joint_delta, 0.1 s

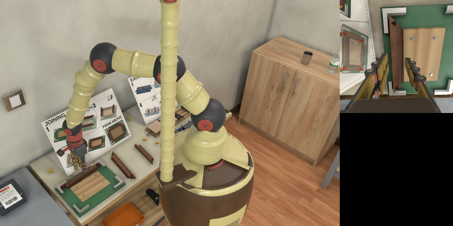R joints -50 42 36 80 -1 22 121, 404 448 77, 1 0 -100, -94 -35 -1, 38. Torso joints 421. Base. Camera -712 530 1299, 69 -34 -64, -42 -91 3

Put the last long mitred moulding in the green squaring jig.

R516477511529511494409500
